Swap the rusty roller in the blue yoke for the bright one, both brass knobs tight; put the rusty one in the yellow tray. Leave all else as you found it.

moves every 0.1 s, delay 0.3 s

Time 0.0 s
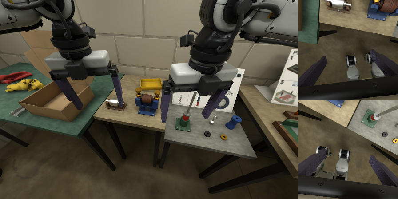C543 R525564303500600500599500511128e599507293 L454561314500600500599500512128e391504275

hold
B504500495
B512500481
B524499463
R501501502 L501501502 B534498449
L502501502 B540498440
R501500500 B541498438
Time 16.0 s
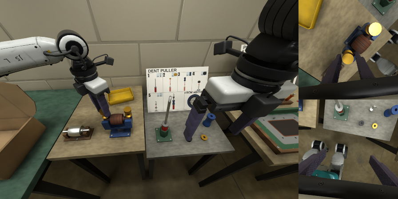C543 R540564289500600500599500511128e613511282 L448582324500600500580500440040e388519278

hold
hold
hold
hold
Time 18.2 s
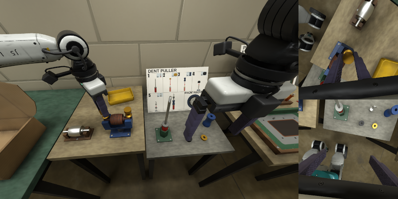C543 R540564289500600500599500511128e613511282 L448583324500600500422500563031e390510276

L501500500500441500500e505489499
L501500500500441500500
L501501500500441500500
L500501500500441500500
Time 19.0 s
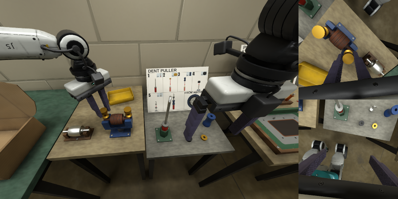C543 R540564289500600500599500511128e613511282 L448582324500600500445500417031e392502275

L500501500500465500509
L500501500500491500500
L500500500500523500500
L500499500500547500500
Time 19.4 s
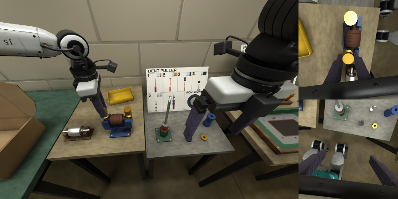C543 R540564289500600500599500511128e613511282 L448582324500600500534500406033e395497273

L500500501500557500500
L500500501500559500500e497508502
L500500500500559500500
L500499500500559500500
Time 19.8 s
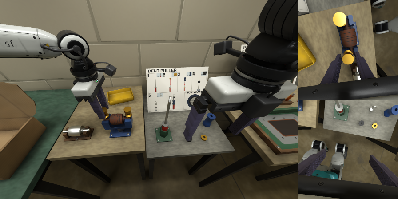C543 R540564289500600500599500511128e613511282 L448583324500600500503500400040e394499274

L500500500500559500500
L500500500500559500500
L500500500500559500500e497507501
L500500500500559500500
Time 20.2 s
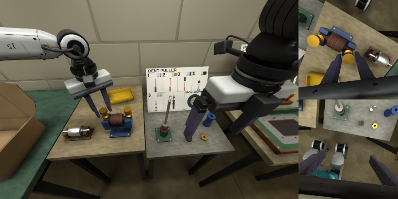C543 R540563289500600500599500511128e613511281 L448582324500600500418500443040e392503275

L500500500500559500500
L500500500500559500500
L500500500500559500500e498506501
L500500500499559500500
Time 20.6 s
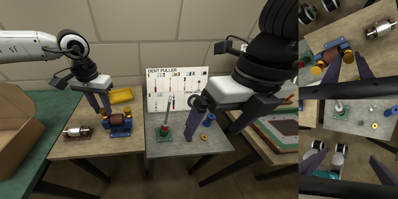C543 R540563289500600500599500511128e613511282 L448582324499600500404499528040e391507276

L500500500499559500500
L500500500500559500500
L500500500500559500500e498505500
L500500500500559500500
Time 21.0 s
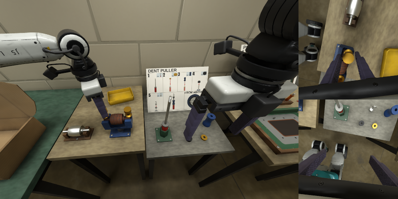C543 R540564289500600500599500511128e613511282 L448582324499600500462500592040e390511277

L500500500499559500500
L500500500499559500500e499505501
L500500500500559500500
L500500500500559500500
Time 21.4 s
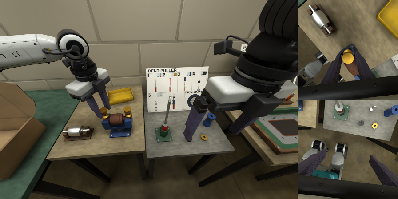C543 R540564289500600500599500511128e613511282 L448582324500600500538500593040e389514277

L500500500500559500500
L500500500500559500500e500503501
L500500500500559500500
L500500500500555500478
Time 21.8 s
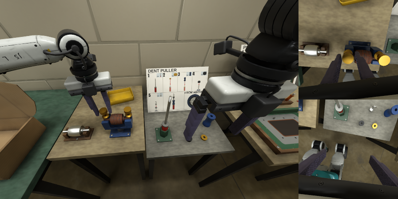C543 R540564289500600500599500511128e613511282 L448582324500600500598500518040e389517278

L500500500500534500500
L500500500500512500500
hold
hold
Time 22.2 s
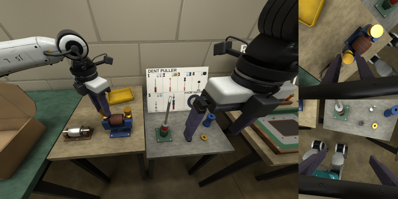C543 R540564289500600500599500511128e613511282 L448582324500600500581500441040e388519278

hold
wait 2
L500500500500476500500
L500500500500451500500e502493500
L500500500500442500500
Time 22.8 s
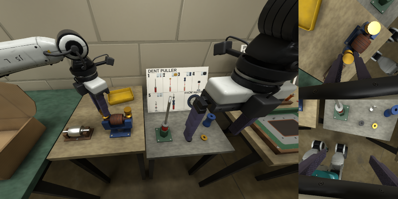C543 R540564289500600500599500511128e613511281 L448582324500600500578500437031e388519278

L500500500500441500500
L501500500500441500500
L501500500500441500500e502492499
L501500500500441500500
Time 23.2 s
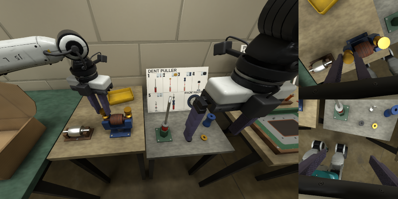C543 R540564289500600500599500511128e613511282 L448582324500600500599500490031e388517278

L501500500500441500500
L501500500500441500500
L501500500500441500500e502492499
L501500500500441500500
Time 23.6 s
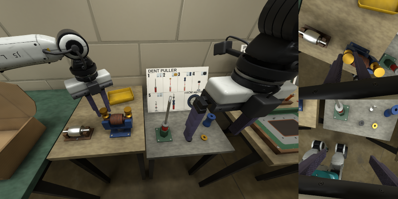C543 R540564289500600500599500511128e613511282 L448582324500600500570500571031e389515277

L501500500500441500500
L501500500500441500500
L501501500500440500500e503491499
L501501500500440500500
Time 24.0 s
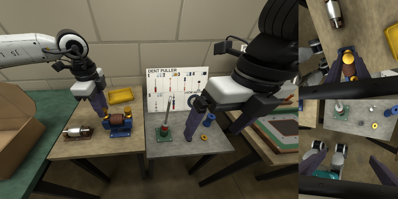C543 R540564289500600500599500511128e613511282 L447582324500600500489500599031e389512277

L501501500500441500500
L501501500500441500500
L501501500500441500500e504490499
L501501501500441500500
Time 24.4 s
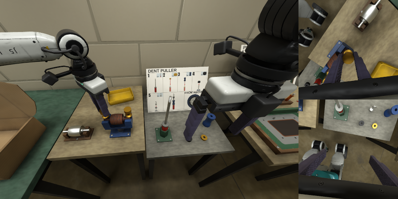C543 R540564289500600500599500511128e613511282 L447582324500600500416500554031e390509276

L501501501500441500500
L501501500500441500500
L500501500500441500500e505489498
L500501500500441500500
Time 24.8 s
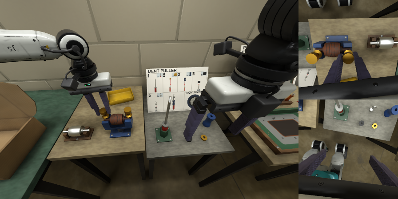C543 R540564289500600500599500511128e613511282 L448582324500600500405500469031e391505275

L500501500500441500500
L500501500500441500500
L500501500500445500510e508488498
L500501500500465500509
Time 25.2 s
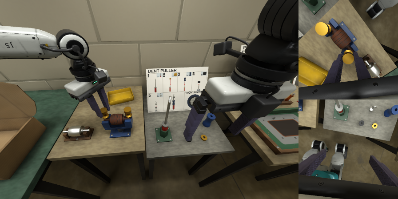C543 R540564289500600500599500511128e613511282 L448582324500600500464500407031e393501274

L500501500500490500500
L500501500500517500500
L500500500500537500500
L500500500500550500500
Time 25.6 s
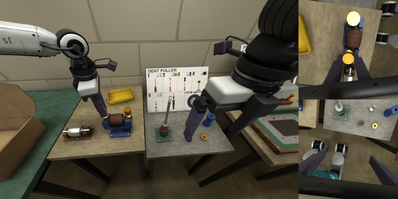C543 R540564289500600500599500511128e613511282 L448582324500600500537500407033e395496273

L500500500500556500500
L500500500500558500500
L499500501500559500500e497508502
L500500500500559500500
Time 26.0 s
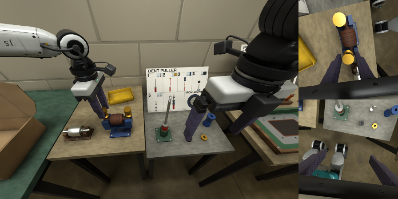C543 R540564289500600500599500511128e613511282 L448582324500600500491500400040e394500274

L500499500500559500500
L500500500500559500500
L500500500500559500500
L500501500500559500500e497507501
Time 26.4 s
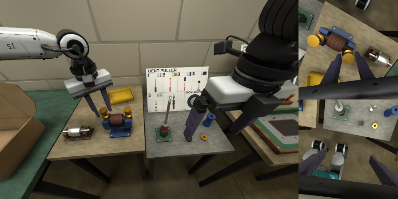C543 R540564289500600500599500511128e613511281 L448582324500600500417500444040e392504275

L500501500500558500500
L500500500500553500500
L500500500500545500478
L500500500500527500500
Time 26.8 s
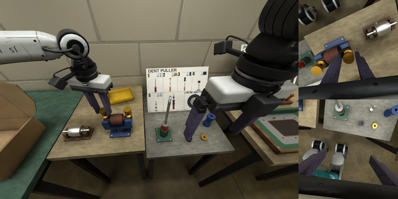C543 R540564289500600500599500511128e613511281 L448582324500600500402500518040e391508276

hold
L500500500499501500500
hold
hold
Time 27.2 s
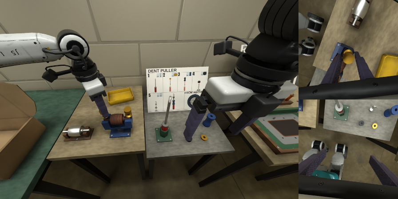C543 R540564289500600500599500511128e613511281 L448582324499600500440499580032e390511276

L500500500500484499500e500495498
L500500500500466500500
L500500500500453500500
L500500500500445500500
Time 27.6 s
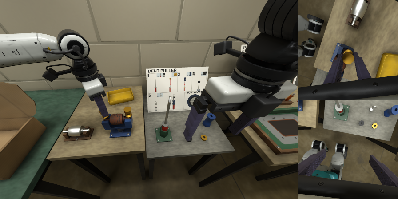C543 R540564289500600500599500511128e613511282 L448582324499600500441500581031e390511277

L501500500500442500500
L501500500500441500500e503490498
L501500500500441500500
L501500499500441500500
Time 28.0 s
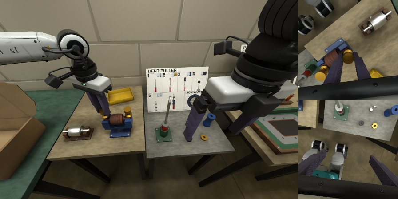C543 R540564289500600500599500511128e613511282 L448582324500600500408500539031e391508276

L501500500500441500500e504489497
L501500500500441500500
L501500500500441500500
L501500500500442500500
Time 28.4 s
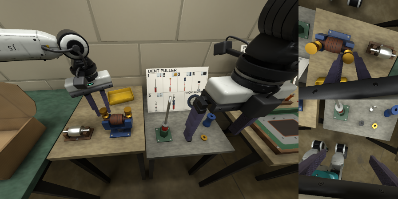C543 R540564289500600500599500511128e613511282 L448582324500600500418500443031e392504275

L501500500500449500500
L501499500500459500500
L501497500500477500500
L501496500500492500500
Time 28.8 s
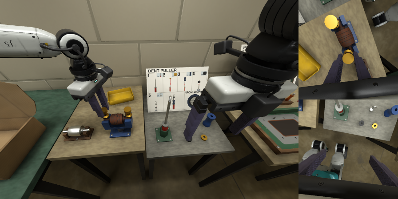C543 R540564289500600500599500511128e613511282 L448582324500600500492500400031e393500274

hold
L501498500
hold
hold
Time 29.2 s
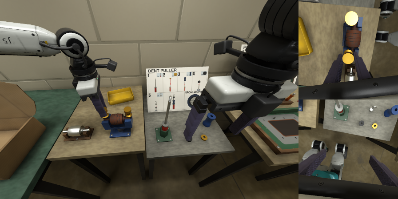C543 R540564289500600500599500511128e613511281 L448581324500600500530500405031e395497273

L500488500e501493496
L498478502500504499500
L490479508500524499500
L479490513500546500500
L472512518500556500500
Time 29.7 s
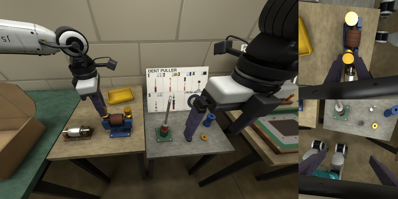C543 R540564289500600500599500511128e613511281 L448579324500600500530500405031e395496273

L471532520501558500500
L477547516501559500500e491529508
L484551510501559501500e495526508
L491547506501559501500
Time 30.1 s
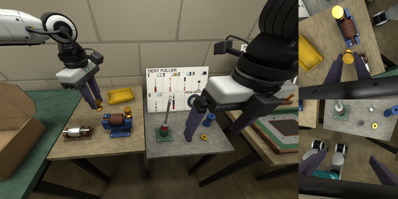C543 R540563289500600500599500511128e613511282 L440576329501600499474500404031e391501273

L496540503501559500500
L499530501501559499500
L500521500500554499500
L500513500500533500500
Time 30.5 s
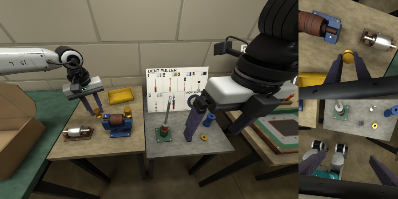C543 R540564289500600500599500511128e613511281 L433597334500600499409500459031e388513276

L500508500
L500504499500502500500
L500501499500501500519
L500501500500500500500
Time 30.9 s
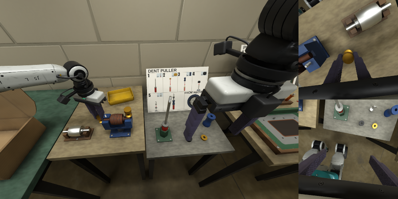C543 R540564289500600500599500511128e613511281 L432607335500600500405500530031e387521277

hold
hold
hold
hold
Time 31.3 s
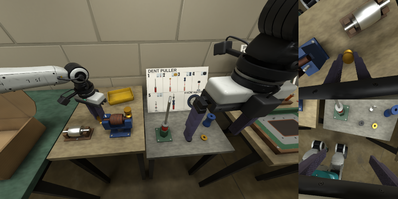C543 R540564289500600500599500511128e613511282 L432608335500600500405500532031e387521278

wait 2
L500488500
L501474500500504500500e499487496
L503460499500524500500e500481495
L506451498500545500500e502480496
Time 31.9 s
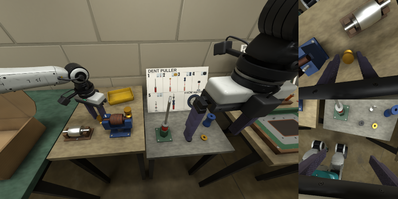C543 R540564289500600500599500511128e613511282 L432609335500600500405500532050e387521278

L515447497500556500500
L526449495500558500500
L539459492499559500500
L548470490499559500500
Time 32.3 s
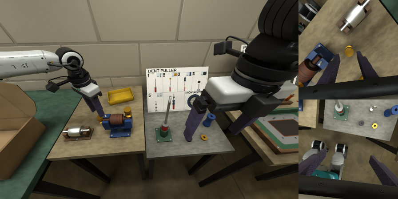C543 R540564289500600500599500511128e613511282 L433592334500600500422500562050e387514276

L552482489500559500500e528492516
L552491489500559500500e529496516
L545498491500559500500e526503516
L536503493500558500500e522506514
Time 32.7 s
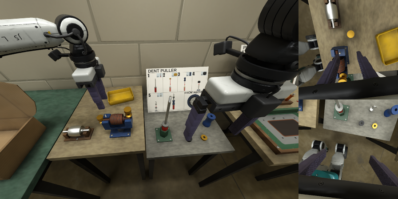C543 R540564289500600500599500511128e613511282 L449574331500600500499500600050e395509279

L525504495499558499500e515507510
L516503496499553499500
L508502498500533499500
hold
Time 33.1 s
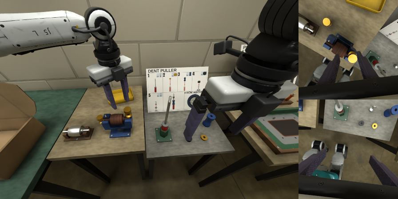C543 R540564289500600500599500511128e613511282 L469572327499600500577500564050e406509286

L500500500500502500500
hold
hold
L500512500500524500497
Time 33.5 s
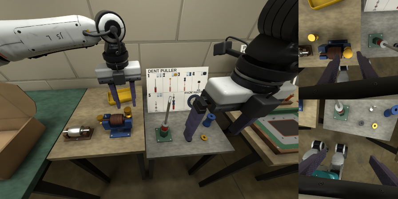C543 R540564289500600500599500511128e613511282 L473573326500600500598500518050e408511288

L500523500500548500500
L499524501500557500500
L499517501501554500500
L500510500501534500500
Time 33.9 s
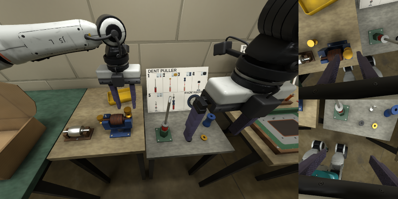C543 R540564289500600500599500511128e613511282 L473577326500600499600500493050e408513288

L500503500500512500471
L500500500
hold
hold
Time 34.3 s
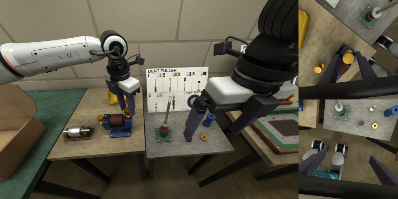C543 R540564289500600500599500511128e613511282 L473583326500600500577500436037e407519289

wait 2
L500500500500479500500e499494498
L500500500500457500500
L500500500500445500500
L500500500500442500500
L500500500500441500500
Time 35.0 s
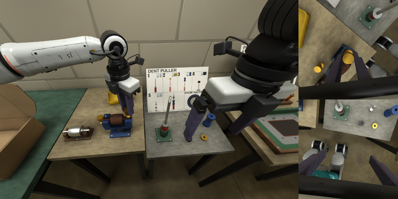C543 R540564289500600500599500511128e613511281 L473583326500600500583500445031e407518289

L500500500500441500500e501491498
L500500500500441500500
L501500500500441500500
L501500500500441500500
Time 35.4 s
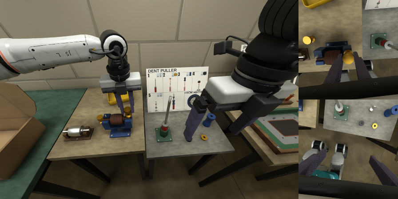C543 R540564289500600500599500511128e613511282 L473583326500600500597500526031e408516289

L501500500500441500500
L501500500500441500500e502490498
L501500500500441500500
L501500500500441500500
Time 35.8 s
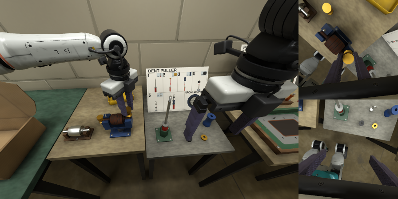C543 R540563289500600500599500511128e613511282 L473583326500600500541500591031e408512288

L501500500500441500500
L501500501500441500500e504488497
L501500501500441500500
L501500501500440500500
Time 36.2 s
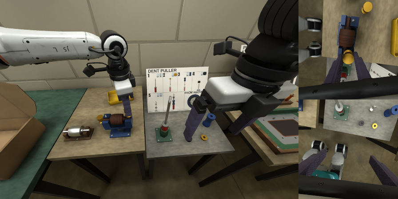C543 R540564289500600500599500511128e613511282 L473583326500600500455500589031e409509287

L501500501500440500500
L500500501500441500500
L500500501500441500500e506487496
L500500501500441500500
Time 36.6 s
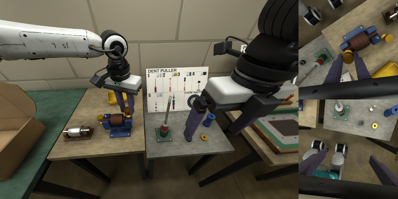C543 R540564289500600500599500511128e613511282 L473583326500600500402500521031e410504286

L500500501500441500500
L500500501500441500500
L500500501500441500500
L500500501500444500500e509485494
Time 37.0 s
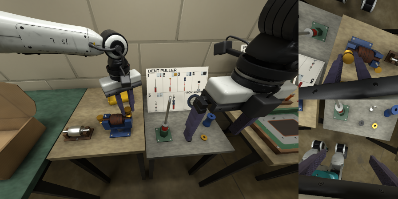C543 R540564289500600500599500511128e613511282 L473583326500600500422500437031e412499284

L500500500500451500510
L500500500500470500509
L500500500500494500500
L500500500500523500500
